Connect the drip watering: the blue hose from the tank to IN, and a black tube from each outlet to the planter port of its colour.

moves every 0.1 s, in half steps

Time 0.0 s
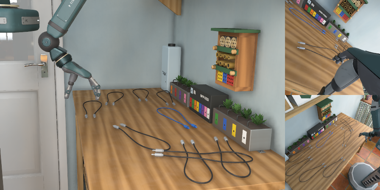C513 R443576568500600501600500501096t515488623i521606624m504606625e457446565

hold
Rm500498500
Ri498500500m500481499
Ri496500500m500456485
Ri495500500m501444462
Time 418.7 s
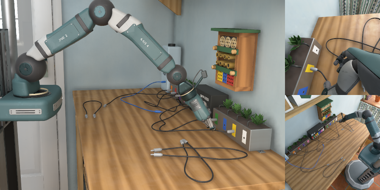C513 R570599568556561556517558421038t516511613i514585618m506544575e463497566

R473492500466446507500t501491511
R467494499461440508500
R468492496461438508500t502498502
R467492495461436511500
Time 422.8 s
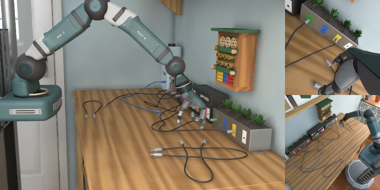C513 R548602566479598501598521495051t515502625i515592626m506544575e459493566

hold
R506510495502508496500t500502499i500497497
R513518491506516491500t501507495i500489486
R517522486508522487500t500511487i500488483
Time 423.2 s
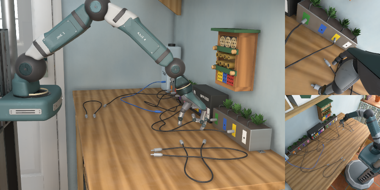C513 R549603565481598503598519492049t515503624i515589624m506544575e460494566

R517520486509522486500t500512483i500490485
R517522486509522486500t500509486i501491493
R518524484509522486500t501511492i502490498
R519524486511522485500t501510497i501488500
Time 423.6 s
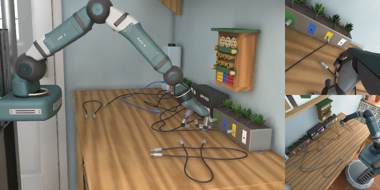C513 R553608563492599512597511477028t516517608i516575608m506544575e462496564

R519524486511522485500t501511499i500495500
R517524486512522486500t501508500i501495500
R517522486512522486500t500501499i501494497m501500498
R515520487511518487500t500496500i501497500m501500500
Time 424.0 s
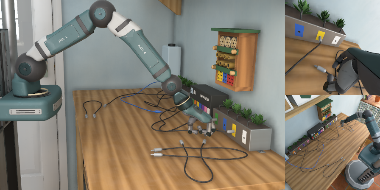C513 R558613560506597522592503461011t517528606i518565608m506544574e465500563

R512518489509514489500t500499500i500499500
R508510494505508494500t500502500m500500501
R503504498502504496500
Rt501507497i501493497m500500498
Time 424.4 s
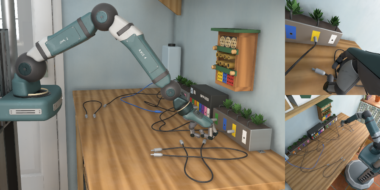C513 R561616559513596525589500455011t517528606i518564607m506544574e466502562

Rt501501500i500501500m499500500
R501500502t500500501
R505508511500498500500i499504502m500500501
R509518523500496500500
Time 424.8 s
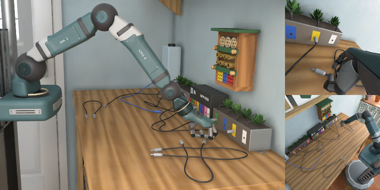C513 R561616559513596526589500455009t518530606i518564607m506543574e467503562

R510526527500494500500
R509528523
R505526514500498500500
R502524506
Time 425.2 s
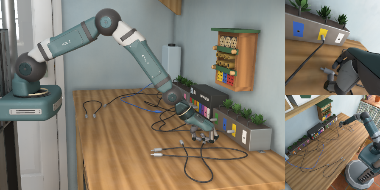C513 R563622564512596526591500458010t517529606i517565608m506543574e469507564

R501514502
hold
hold
Rt500505500i500495500
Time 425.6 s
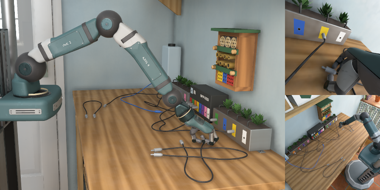C513 R563623564512596526591500458010t517529606i518565608m506543574e470508564

hold
Ri501495500
Ri501495500
Ri501495500
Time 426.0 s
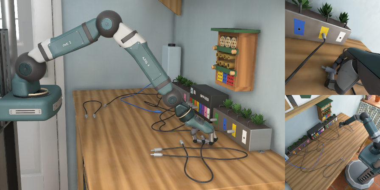C513 R563623564512596526591500458003t518534606i518559608m506543574e470508564

Rt500497500i500499500
Rt500500499i500498498m500500498
Rm500500497
R494504499503504498500t500503499i500498499
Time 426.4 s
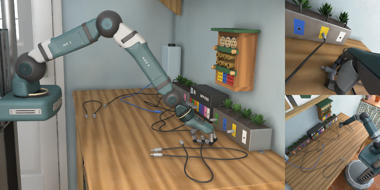C513 R563623564512596526591500458003t518533605i518558607m506544572e470508564

R492502499511514492500t500502500m500500497
R485502496518524484500i500498500m500500497
R479504495525530477500m500500497
R478504496530532473500m500500497
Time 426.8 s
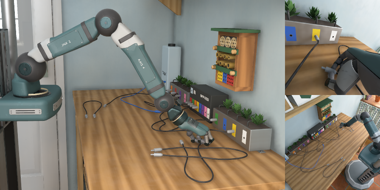C513 R560623564530589536582496442002t518534605i518558608m507544569e469507564

R479506495534534468500
R479506495534530466500
R480506497533526467500
R485506496528520470500
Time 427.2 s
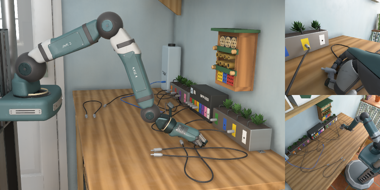C513 R558623564556569546567495426002t518534606i518558608m507544567e471510563

R488504497522514476500
R492504499514508485500t500502499i501496498m500501499
R494504499507504493500
hold
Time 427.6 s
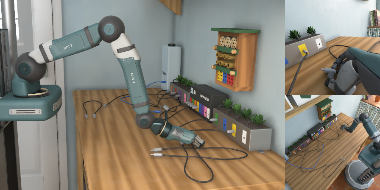C513 R557622564564559548563495422002t518534606i519558608m506544566e472513562

hold
Rt500504498i501494497
Rt501513494i503486493m500499501
Rt502521487i504479485m500499500
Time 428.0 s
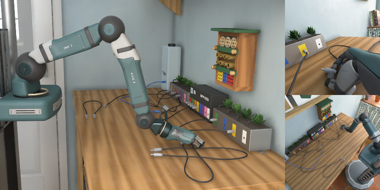C513 R557622564565559548563494422002t518534606i518557608m506544566e472513562

Rt503526483i506476482m500500499
Rt503526482m500501498
Ri506476482m500501497
Rt503526481
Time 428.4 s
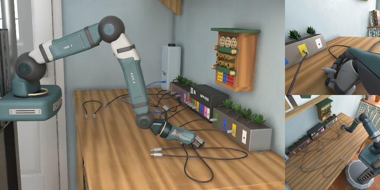C513 R557622564565559548563495422001t518535606i518557608m506545564e472513562

R500500500i506475481
R501480502501500502500
R503454508505500504500
R510436525515502511500t502524483i505477483m500500499
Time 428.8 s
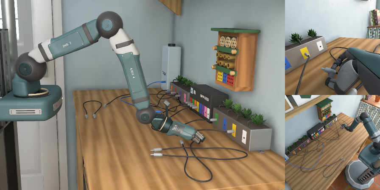C513 R557616565564559549562498422000t518535607i518556608m506545563e470509563

R519436543524506520500t502520487i505480487m500501497
R523452552531508527500t501517490i503484490
R523470552532512531500t501515491i503485491
R521486549531514532500t502518489i504483489m500500501
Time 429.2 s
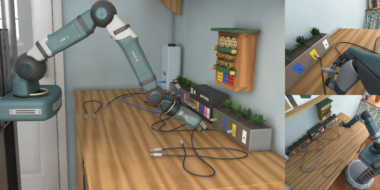C513 R562608576556559558554527420001t518535607i519556608m506546561e465499568

R521496546531518532500t503520486i504481486
R520502545529520533500t503523484i505479484
R521506544524520534500t503525482i505477482
R523508542521520532500t503527480i506475480
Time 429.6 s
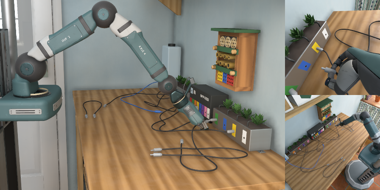C513 R565608584551560562536550422001t518535607i518556608m506546562e465500572

R528512539518518529500
R537516535512514523500
R547522528509510516500
R547524521
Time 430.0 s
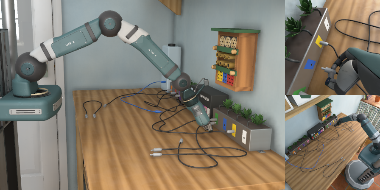C513 R573611591548562562518563424001t518535607i518556608m506546562e470508576

R541520512
R523510505
R510504500500500500500
hold
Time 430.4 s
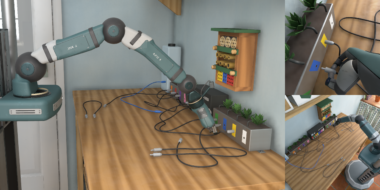C513 R578614593547562562517563424001t518535607i518556608m506546562e473515577

hold
hold
hold
hold
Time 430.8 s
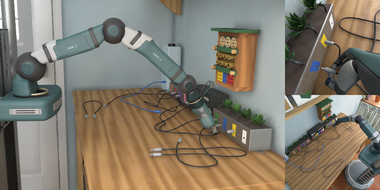C513 R578614593547562562517563424001t518535607i518556608m506546562e473515577

hold
Rt504526481
Rt503523484i505478484
Rt502520488i504481488m500500498
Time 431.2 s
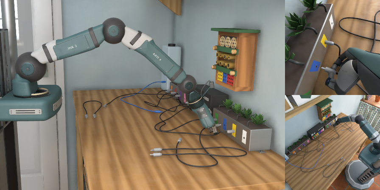C513 R578614593548562562517563424001t518535607i518556608m506546562e473515577

Rt501516491i503484491
R504498502497496510500t502514492i503486492m500500499
R510498503495492523500t502515491i503485491m500500501
R512498503495494523500t503518489i504483489
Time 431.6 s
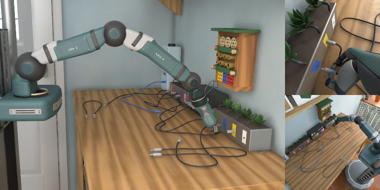C513 R579614593541567562514563424001t517535607i518556609m506546561e474517577

R514500502498496511500t503521487i504481487m500500502
R510498503t503524484i505479484
R507500503t504526482i506477482
Rt504528479i506475479
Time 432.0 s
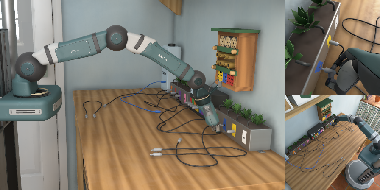C513 R581614594537569562512563423001t517535607i518556608m506546562e476521577

hold
hold
R503498498503506498500t504527481i506475481
R506498498505510497500t503523484i505478484m500500499
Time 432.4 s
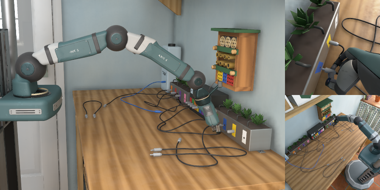C513 R581614594539568562510564424001t517535607i518556609m506546562e476522577

R509500499503508498500t503520487i504481487m500500498
R508500501t503519488i504482488m500500499
R508500501t503522486i505480486
R507498503t503524483i505478483m500500501
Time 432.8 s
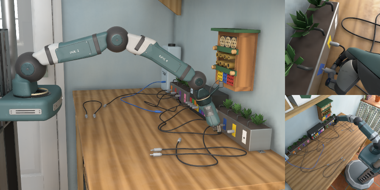C513 R583614594541567562509564424001t517535607i518556609m506546561e476523577

R507498503t504526481i506476481
Rt505528479i507474479
hold
hold
R511496505
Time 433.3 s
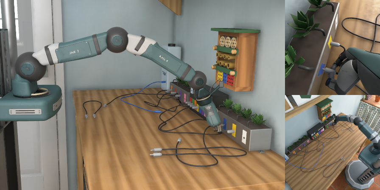C513 R583614594541567562509564424001t517535607i518556609m506546562e476523577

R516494508
R523492511
R524490512500500497500
R527492513
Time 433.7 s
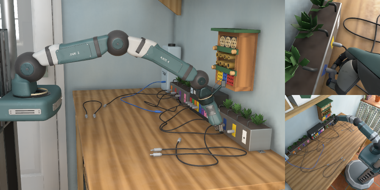C513 R585613595541567562508565424000t516536606i518557609m506546562e477526577

R525492511
R520492510
R519492509
hold
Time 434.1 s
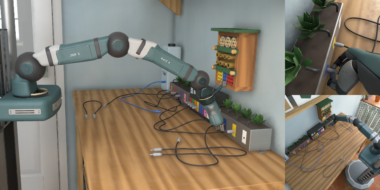C513 R586613595542567562508565424000t514537606i518558609m506546562e478528578

hold
R511494505
R504496502
R500498500
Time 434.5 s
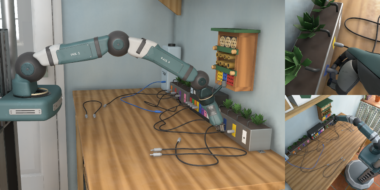C513 R586613595542567562509565424000t514537606i518557609m506546562e477527578

R496498498
hold
R497498500
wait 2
Rt504521486i505478484
Rt502508496i502491496
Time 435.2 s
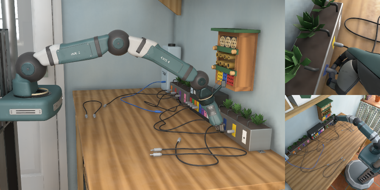C513 R586614595541567562509564424000t515537606i518557609m506546562e477526577

Rt500499500i500501500
Rt500497500i499503500
Rt500495499i499505499
Rt500483499i498516498m500499505
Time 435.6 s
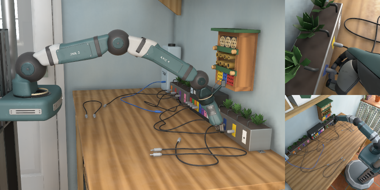C513 R586613595542567562509564424005t515534606i518561610m506546562e477525577

Rt499479502i497525498m500499506
Rt500484502i498517500m500498508
Ri499507500m500499508
hold
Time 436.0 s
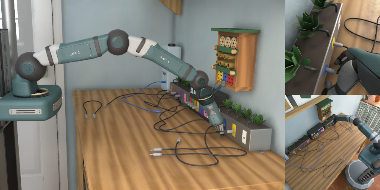C513 R586613595542567562509564424033t515514608i515581609m506544570e477525577

hold
hold
Rm500500501
hold
R498496497
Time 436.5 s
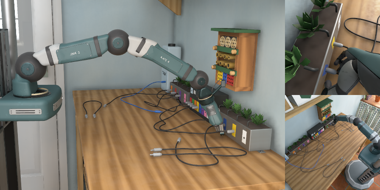C513 R585613595542567562509564424033t515514608i515580609m506544574e477525577

R491486487
R479472478500502500500
R463462475500504500500
R448460479
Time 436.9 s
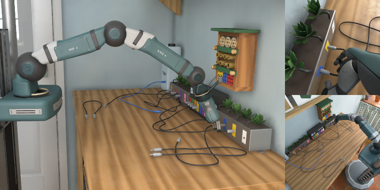C513 R580608591543567561508564424032t515514608i516579609m506544574e474517576

R440460482
R440460482
R451468486501502502500
R460476489
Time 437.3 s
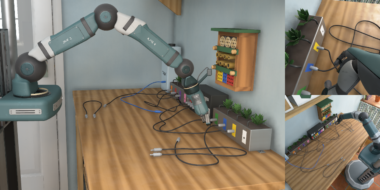C513 R570601588543567561508564424033t515514608i516580609m506544574e467502574

R478486494
hold
R500500500
R500502500500500500500
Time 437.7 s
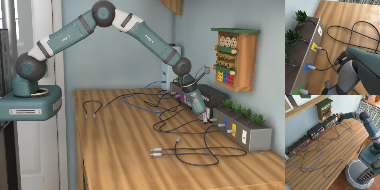C513 R567599587543567560507564424033t515514608i516580609m506544574e464499574

hold
hold
R491504494493488497500t501505498i501494499
R481506487487474492500t502512498i502488499
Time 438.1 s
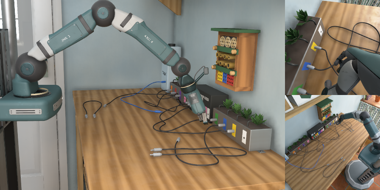C513 R566600587541568561512562423029t516516607i516577608m506544574e464499574

R472508478480462490500
R467510475476454488500t501510500i501492500
R465512471472450485500t500504498i501495497m500500499
R462512471470448485500t499497500i500496500m499500500
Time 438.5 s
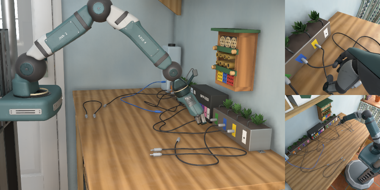C513 R558602581528576559544545422013t517527606i518566607m506544574e461495571

R461512469468450486500t500501499i500497499
R462514471466452487500t501507497i502487495m500500498
R463516472466454487500t501502501i500500501m500500501
R461516474467456489500t500503500i500497500m501500500
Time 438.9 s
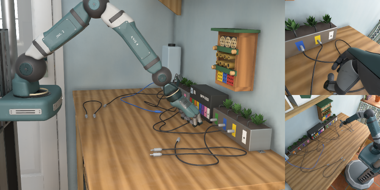C513 R550606575517586548572522434007t518530605i518560606m506543573e458491568

R460516472467460489500t500499502i499506503m500500502
R459520470469462491500
R458526469473470493500
R456530470477478495500
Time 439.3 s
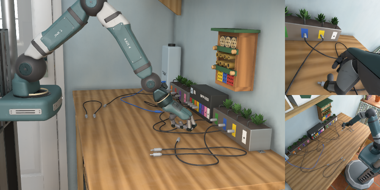C513 R542610569513593533586506450009t517530606i518564607m506543575e456489566

R461530474485486496500
R469526478489492498500
R481516487494496499500
hold
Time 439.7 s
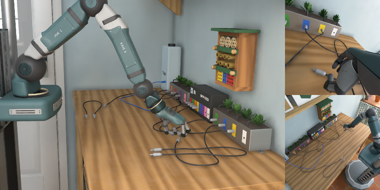C513 R535615564513596526590500456009t518530606i518564607m506543575e457490564

hold
hold
R505512511500498500500
R510522520500496500500
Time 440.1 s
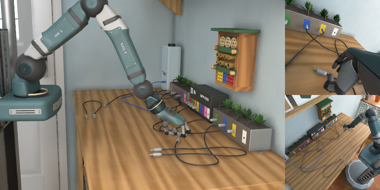C513 R536617565512596526590500457009t518530606i518564607m506543575e457491564

R512528523500494500500
R511528522
R505528514500498500500
R502524506
